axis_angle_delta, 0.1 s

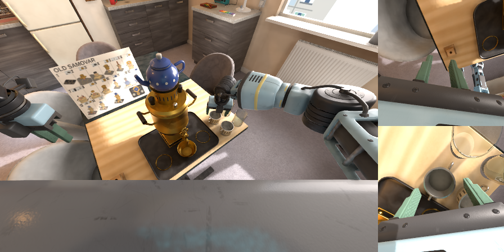R 609 -154 850, 21 -3 -98, -15 -99 0, 88. L 334 384 1051, 0 0 -100, 1 -100 0, 34. Base. Head 0 54. Camera 145 0 1377, 58 0 -81, 0 -100 0

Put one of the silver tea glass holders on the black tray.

right position: 0.4 0.2 -1.3; rotation: -0.71 -0.71 0.00 0.7
left position: 0.0 0.0 0.0; rotation: 0.32 -0.47 0.82 0.1
base: 0.0 0.0 0.0
